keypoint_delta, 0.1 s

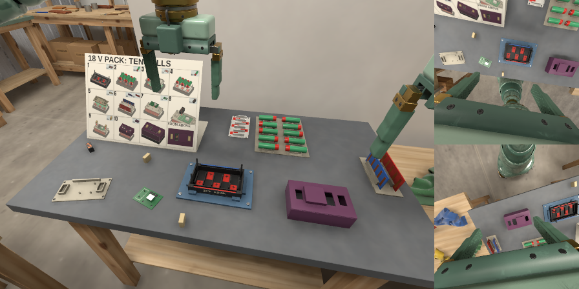R 275 187 195, 0 100 0, -97 0 25, 110. L -62 182 376, 0 100 0, 97 0 -25, 110. Base. Head 14 41. Camera 500, 0 65 76, 100 0 0

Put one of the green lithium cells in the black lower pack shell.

R500500501500500500500501500 L500501501499499500499499500 B510497519
